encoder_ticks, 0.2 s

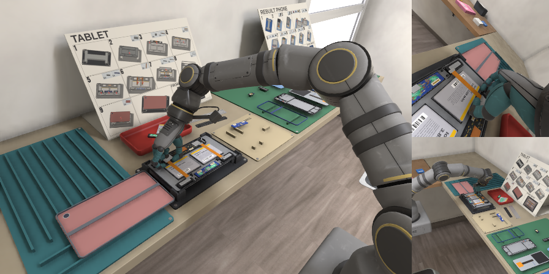R joints 32 53 44 73 3 67 -91, 535 59 871, -5 0 -100, 0 100 0, 11, tips 14 23 90, 14 57 91, 5 37 59. Torso joints 492. Base. Camera 123 352 1303, 58 -59 -57, -69 -72 4
2411,2656,2549,2876,2083,2807,1007,11,14,23,90,14,57,91,5,37,59,492,0,0,2048

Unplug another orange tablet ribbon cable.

2412,2657,2549,2875,2082,2807,1006,15,14,21,91,14,59,91,5,37,62,491,0,0,2048
